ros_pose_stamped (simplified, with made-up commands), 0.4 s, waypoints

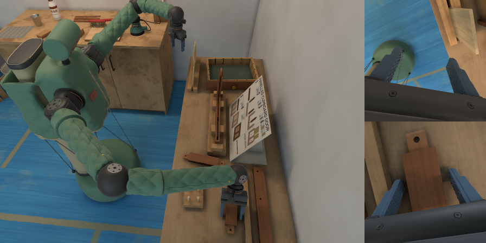R 896 -634 16, -7 -50 -86, -99 14 0, 74. L 627 327 282, 0 0 -100, 75 -66 0, 74. Base. Camera 721 -1030 1096, -4 66 -75, 100 3 -3
right_pose: {position: {x: 0.8957, y: -0.6338, z: 0.0160}, orientation: {x: 0.633, y: -0.729, z: 0.171, w: 0.196}}
right_gripper: {position: 0.0738}
left_pose: {position: {x: 0.6271, y: 0.3267, z: 0.2816}, orientation: {x: 0.910, y: 0.414, z: 0.000, w: 0.000}}
left_gripper: {position: 0.0738}
base: {forward: 0.0000, left: 0.0000, turn_left: 0.000}

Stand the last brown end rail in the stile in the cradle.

right_pose: {position: {x: 0.8961, y: -0.6336, z: 0.0158}, orientation: {x: 0.630, y: -0.732, z: 0.169, w: 0.197}}
right_gripper: {position: 0.0286}
left_pose: {position: {x: 0.6271, y: 0.3267, z: 0.2815}, orientation: {x: 0.910, y: 0.414, z: 0.000, w: 0.000}}
